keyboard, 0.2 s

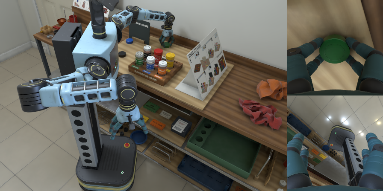R -44 713 580, 0 100 0, -97 0 -23, 112, tips 19 -66 131, 19 66 131, -19 66 131, -19 -66 131. L 200 935 1634, 0 100 0, 91 0 42, 39, tips 20 26 130, 19 -29 131, -19 -28 131, -19 27 131. Base. Camera 966, 1 67 74, 100 -2 0

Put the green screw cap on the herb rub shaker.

L> a1 r28 s22 q14 x15 ring 0 0 1
